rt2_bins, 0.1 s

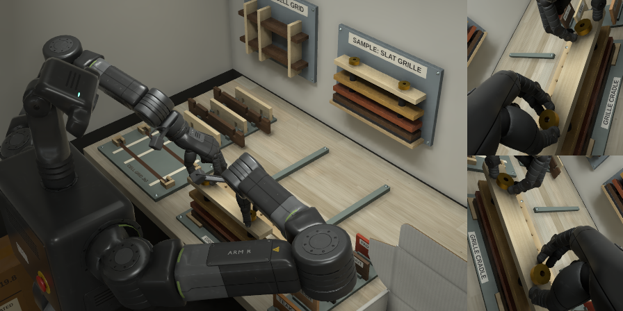R 380 -81 1003, 0 -1 -100, 74 67 -1, 36, tips 16 21 125, 24 72 126, 7 72 125, -10 42 58, -22 40 53. L 378 90 1003, 0 1 -100, -74 67 1, 21, tips 16 -28 124, 24 -64 125, 6 -66 125, -10 -40 64, -21 -39 58. Base. Camera -300 -1000 2040, 46 65 -61, 79 -61 -6

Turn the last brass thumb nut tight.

0 129 128 128 129 127 155 158 128 128 128 128 128 128 128 128 128 128 127 131 128 128 128 128 128 128 129 129 99 238 127 132 129 129 126 129 128 126 129 128 128 126 128 128 128 128 128 128
